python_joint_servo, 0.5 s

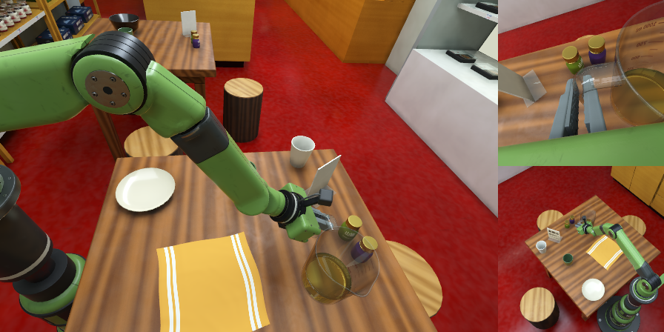R joints 5 70 78 -6 -27 -165, 677 -39 108, 82 2 -57, 2 -100 0, 10. Camera 409 -307 593, 16 68 -71, 99 -15 8
arm.servo_j([0.088, 1.223, 1.358, -0.110, -0.472, -2.872])
arm.gripper.move(0.010)

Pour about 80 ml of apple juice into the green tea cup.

arm.servo_j([-0.047, 0.993, 1.610, -0.088, -0.535, -2.724])
arm.gripper.move(0.000)
